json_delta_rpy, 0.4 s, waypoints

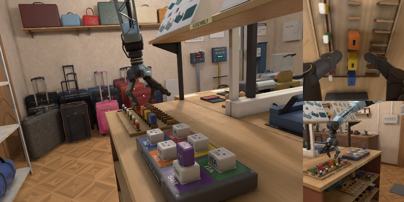R 756 -17 111, 5 -3 -100, 94 -33 6, 45, tips 0 -36 176, 30 124 157, 0 33 178, -30 125 157. Camera 247 -771 304, 58 78 -21, 79 -61 -9

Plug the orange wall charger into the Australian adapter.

{"arm": {"position": {"x": 7.4, "y": 16.7, "z": -10.4}, "rotation": {"roll": 0.2, "pitch": -0.5, "yaw": 0.1}, "grip": 0.29, "thumb": {"thumb_x": 0.0, "thumb_y": 0.8, "thumb_z": 0.2}, "index": {"index_x": 0.0, "index_y": -0.5, "index_z": 0.5}, "middle": {"middle_x": 0.0, "middle_y": 0.4, "middle_z": 0.1}, "ring": {"ring_x": 0.0, "ring_y": -0.1, "ring_z": 0.1}}}
